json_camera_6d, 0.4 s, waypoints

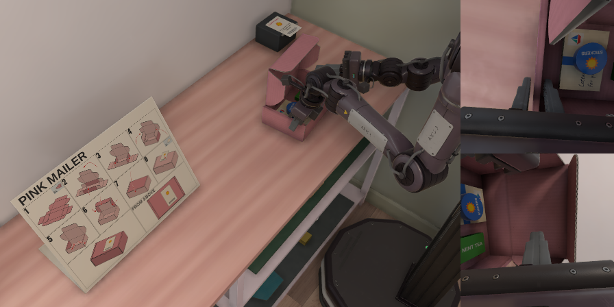R 274 -258 1393, -92 -11 37, -20 -68 -71, 0. L 200 -91 1397, -21 51 84, 57 -63 53, 20. Base. Camera 1076, 0 -64 -77
{"right": {"position": [0.274, -0.258, 1.393], "rotation": [-0.327, 0.724, -0.608, -0.197, -0.681, -0.705], "gripper": 0.000}, "left": {"position": [0.200, -0.091, 1.397], "rotation": [-0.794, -0.588, 0.153, 0.569, -0.631, 0.527], "gripper": 0.020}, "base": [0.000, 0.000, 0.000]}

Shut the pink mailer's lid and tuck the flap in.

{"right": {"position": [0.328, -0.200, 1.366], "rotation": [-0.325, 0.724, -0.608, -0.110, -0.667, -0.736], "gripper": 0.000}, "left": {"position": [0.212, -0.156, 1.303], "rotation": [-0.673, -0.732, -0.105, 0.583, -0.613, 0.533], "gripper": 0.020}, "base": [0.000, 0.000, 0.000]}
